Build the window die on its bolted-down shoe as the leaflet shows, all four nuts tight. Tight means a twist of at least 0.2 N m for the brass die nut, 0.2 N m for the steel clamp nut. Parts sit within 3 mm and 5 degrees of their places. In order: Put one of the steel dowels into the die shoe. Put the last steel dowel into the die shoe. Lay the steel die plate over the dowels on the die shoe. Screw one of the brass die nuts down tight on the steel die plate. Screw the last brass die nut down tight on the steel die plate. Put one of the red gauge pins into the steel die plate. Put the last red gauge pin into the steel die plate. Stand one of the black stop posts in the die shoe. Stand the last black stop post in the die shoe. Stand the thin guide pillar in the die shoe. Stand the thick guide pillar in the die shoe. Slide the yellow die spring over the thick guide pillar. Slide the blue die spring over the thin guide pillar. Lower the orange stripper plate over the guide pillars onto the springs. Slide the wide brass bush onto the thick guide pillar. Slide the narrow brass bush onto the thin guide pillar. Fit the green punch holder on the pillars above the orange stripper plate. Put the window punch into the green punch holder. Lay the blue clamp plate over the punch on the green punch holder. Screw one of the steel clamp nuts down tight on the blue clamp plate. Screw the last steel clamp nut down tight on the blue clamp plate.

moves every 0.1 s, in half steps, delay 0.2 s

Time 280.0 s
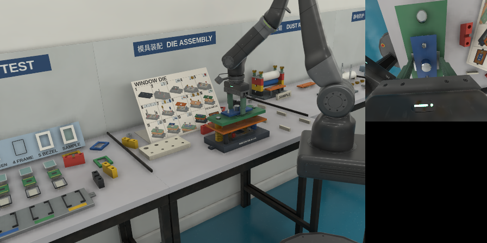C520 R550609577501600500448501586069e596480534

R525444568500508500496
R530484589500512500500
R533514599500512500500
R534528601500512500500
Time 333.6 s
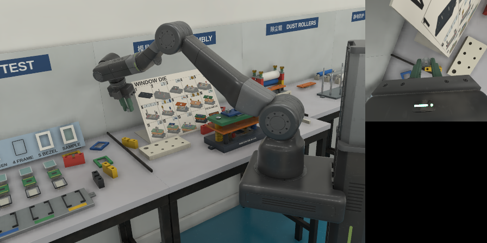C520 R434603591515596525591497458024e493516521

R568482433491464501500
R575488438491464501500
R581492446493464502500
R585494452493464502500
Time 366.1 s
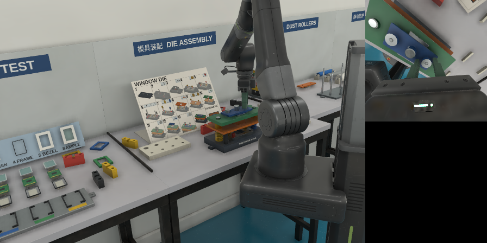C520 R560607582500600500510500599034e559481518

R499500497500398500500
R499498497500398500500
R499498497500396500500
R501498498500396500500
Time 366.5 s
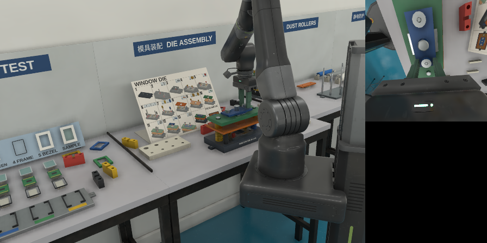C520 R560607582500600500437500578034e559481518

R501500498500422500500
R499500497500464500500
hold
hold
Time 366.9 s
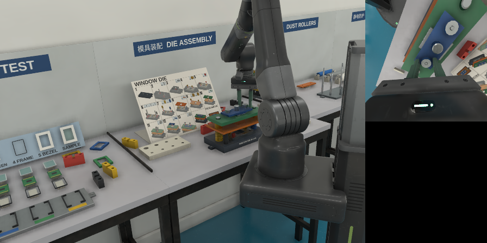C520 R560607582500600499406500533034e559481518

R501498498502500501466
hold
hold
hold
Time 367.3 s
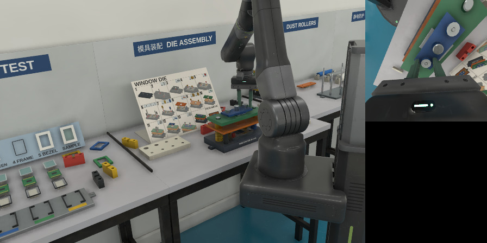C520 R560607582500600500406500533029e559481518

hold
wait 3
R499500497500544500500
R499500497500586500500
R499500497500600500500
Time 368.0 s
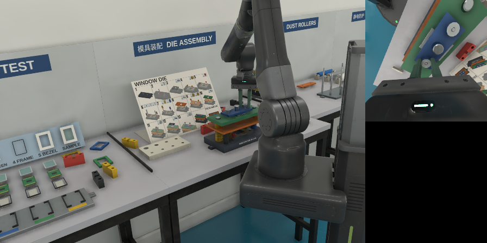C520 R560607582500600500411500545023e559481518

R501500498500602500500
R501500498500604500500
R501500498500604500500
R501500498500602500500
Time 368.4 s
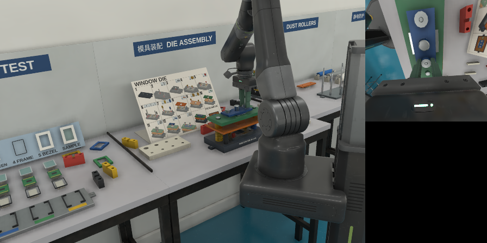C520 R560607582500600500468500595023e559481518

R501500498500602500500
R501500498499604502500
R501500498499604502500
R499500497500602500500
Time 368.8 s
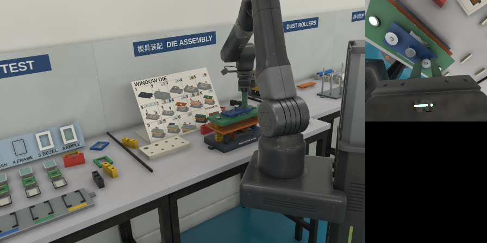C520 R560607583500600500544500590023e559481518

R499500496500602500500
R499500496500602500500
R499500496500602500500
R499500496500604500500
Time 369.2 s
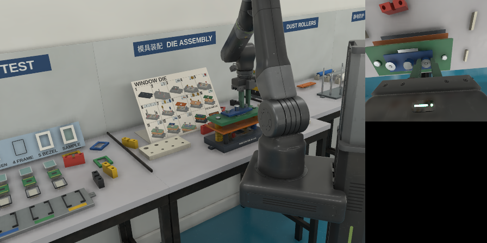C520 R560607583500600500595500533023e559481518

R499500496500604500500
R499500496500602500500
R499500496500602500500
R499500497500602500500
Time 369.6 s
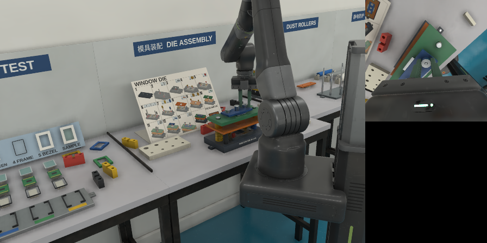C520 R560607583500600500590500456023e559481518

R499500497500602500500
R499500497500602500500
R499500497500604500500
R499500497500604500500
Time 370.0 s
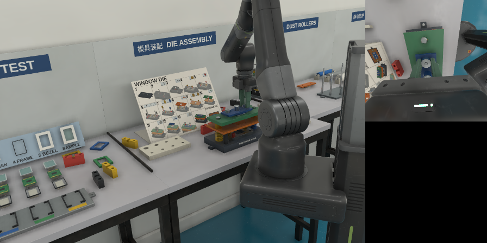C520 R560607583501600500533500406023e559481518

R499500497500602500500
R499500497500602500500
R499500497500602500500
R499500497500602500500
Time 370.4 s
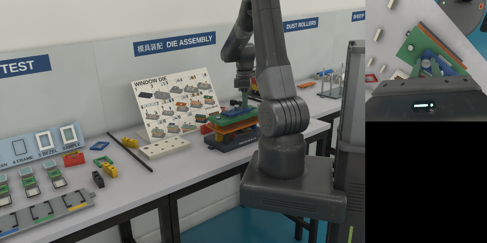C520 R560607582500600499457500410023e559481518

R499500497500596500500
R499500497500560500500
R499500497500522500500
hold
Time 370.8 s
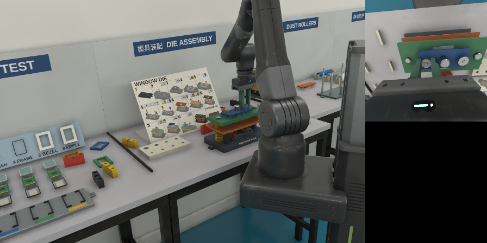C520 R560607582500600499411500454023e559481519

hold
R499500497500498500511
hold
hold
hold
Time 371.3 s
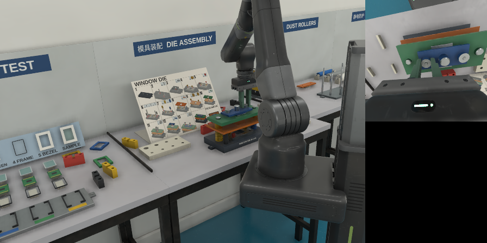C520 R560607582500600499411500455023e559481518

hold
hold
R500498500502494501500
R501498498502458501500
R499498497500418500500
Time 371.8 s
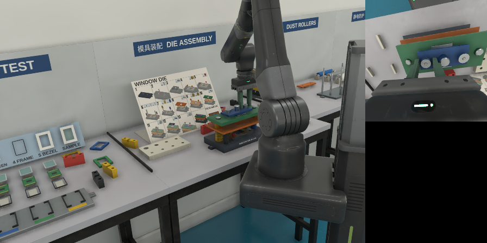C520 R560607582500600499411500454034e559481519

R499498497500400500500
R501500498500396500500
R501500498500396500500
R499498497500398500500
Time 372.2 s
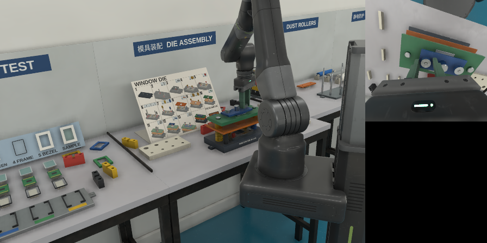C520 R560607582500600500453500412034e559481518

R499498497500398500500
R501500498500396500500
R501500498500396500500
R499498497502398501500
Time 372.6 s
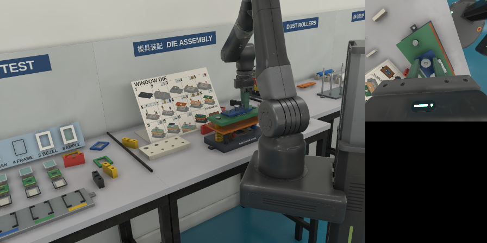C520 R560607582500600499530499404034e559481519

R499498497502398501500
R499498497500398500500
R501500498501398498500
R501500498501396498500
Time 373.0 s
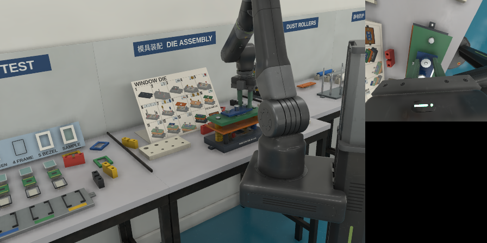C520 R560607582500600500588500453034e559481518

R499498497500396500500
R498498499500398500500
R501498498500398500500
R499500497500396500500
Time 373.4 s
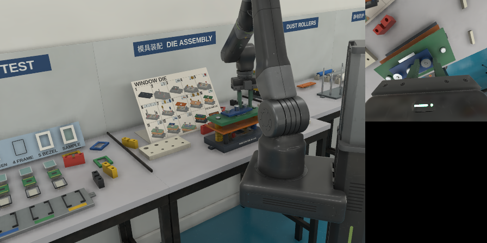C520 R560607582500600500596500530034e559481518

R499500497500396500500
R499498497500398500500
R501498498500398500500
R501498498502396501500
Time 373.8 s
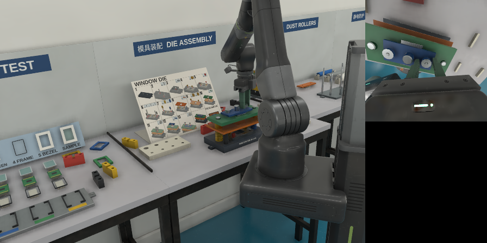C520 R560607582500600500547500589034e559481518

R501500498502396501500
R499500497501398498500
R499498497501398498500
R499498497500398500500
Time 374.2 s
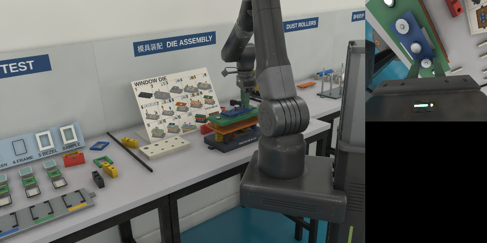C520 R560607582499600500470500595034e559481518

R501498498500398500500
R501500498500404500500
R499500497500440500500
hold
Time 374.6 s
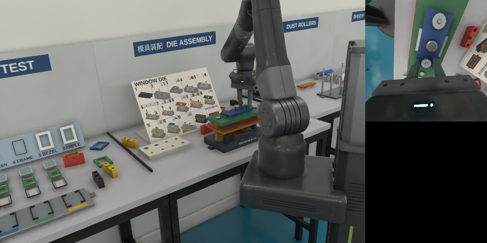C520 R560607582500600500412500548034e559481519

R499498497502496501500
R501498498502500501466
hold
hold
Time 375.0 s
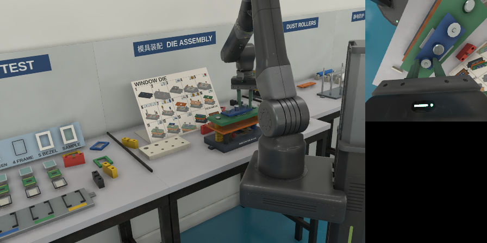C520 R560607582500600500405500531034e559481518

hold
hold
hold
hold
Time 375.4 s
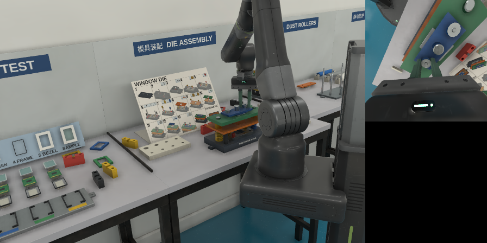C520 R560607582500600500405500531023e559481518

hold
R499500497500544500500
R499500497500590500500
R499500497500606500500
R499500497500606500500
R499500497500606500500
